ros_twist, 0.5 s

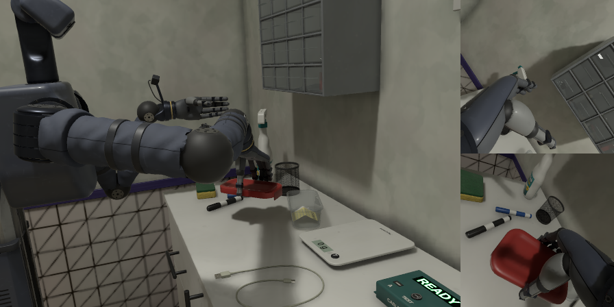R 537 -46 955, -4 2 -100, 74 67 -2, 96, tips 15 -9 124, 21 103 125, 4 100 125, -13 100 122, -28 95 107. L 522 178 1175, 74 -67 2, -67 -74 4, 96, tips 15 12 123, 21 -106 124, 4 -106 125, -13 -107 122, -28 -104 102. Camera 202 -1037 1300, 27 93 -23, 95 -29 -7

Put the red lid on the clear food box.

right_twist: {linear: {x: 0.085, y: -0.035, z: 0.000}, angular: {x: -0.03, y: -0.01, z: -0.65}}
right_gripper: {position: 0.080}
right_thumb: {thumb_x: 0.000, thumb_y: 0.000, thumb_z: 0.000}
right_index: {index_x: 0.000, index_y: 0.000, index_z: 0.000}
right_middle: {middle_x: 0.000, middle_y: 0.000, middle_z: 0.000}
right_ring: {ring_x: 0.000, ring_y: 0.000, ring_z: 0.000}
right_little: {little_x: 0.000, little_y: 0.000, little_z: 0.000}
left_twist: {linear: {x: 0.000, y: 0.000, z: 0.000}, angular: {x: 0.00, y: 0.00, z: 0.00}}
left_gripper: {position: 0.096}
left_thumb: {thumb_x: 0.000, thumb_y: 0.000, thumb_z: 0.000}
left_index: {index_x: 0.000, index_y: 0.000, index_z: 0.000}
left_middle: {middle_x: 0.000, middle_y: 0.000, middle_z: 0.000}
left_ring: {ring_x: 0.000, ring_y: 0.000, ring_z: 0.000}
left_little: {little_x: 0.000, little_y: 0.000, little_z: 0.000}
